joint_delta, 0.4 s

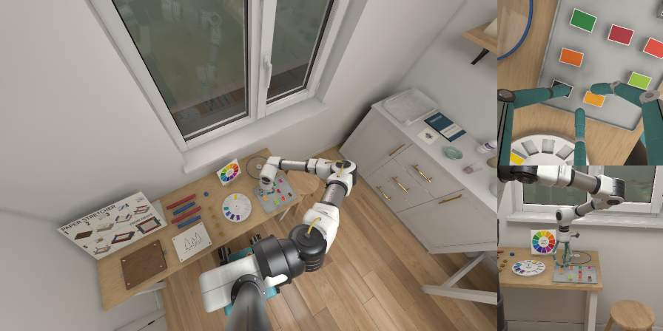R joints 64 58 -100 100 -111 62 50, 404 -263 802, 0 0 -100, -100 3 0, 34, tips 0 -23 199, 21 12 200, -20 11 199. Torso joints 490. Base. Camera 37 -30 1996, 44 -15 -89, -33 -94 0

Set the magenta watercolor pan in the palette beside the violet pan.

R499549515409571470308499t500500500i500500500m500500500 B500500500
